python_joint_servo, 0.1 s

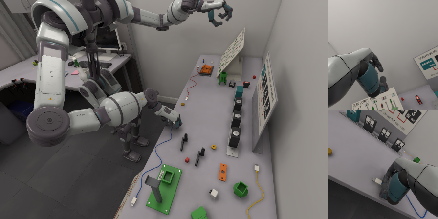R joints 69 55 -92 121 11 -67 88, 560 -176 759, 3 0 -100, 100 -3 3, 0, tips 24 47 133, 28 66 135, 9 55 87. L joints 52 60 -23 125 20 -68 52, 740 359 1191, 57 8 -81, -81 -11 -58, 7, tips 24 -38 133, 27 -78 135, 8 -54 93. Torso joints 510. Base. Camera 814 -751 1483, -34 66 -67, 92 37 -11
right.servo_j([1.205, 0.955, -1.600, 2.105, 0.195, -1.172, 1.530])
right.gripper.move(0.000)
right.move_thumb(0.024, 0.047, 0.133)
right.move_index(0.028, 0.066, 0.135)
right.move_middle(0.009, 0.055, 0.087)
left.servo_j([0.911, 1.044, -0.403, 2.181, 0.341, -1.185, 0.915])
left.gripper.move(0.007)
left.move_thumb(0.024, -0.038, 0.133)
left.move_index(0.027, -0.078, 0.135)
left.move_middle(0.008, -0.054, 0.093)
torso.move(0.510)
base.move(0.000, 0.000, 0.000)

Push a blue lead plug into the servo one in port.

right.servo_j([1.206, 0.955, -1.599, 2.105, 0.195, -1.173, 1.529])
right.gripper.move(0.001)
right.move_thumb(0.024, 0.050, 0.132)
right.move_index(0.028, 0.063, 0.134)
right.move_middle(0.009, 0.055, 0.086)
